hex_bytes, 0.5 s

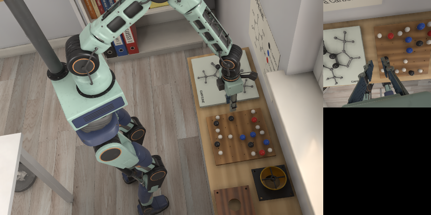R 91 1182 810, 0 100 1, 25 1 -97, 30. Base. Camera 1260, -13 81 57, 99 16 0

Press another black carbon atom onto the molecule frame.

7809798D17F97E98D0C85800800800
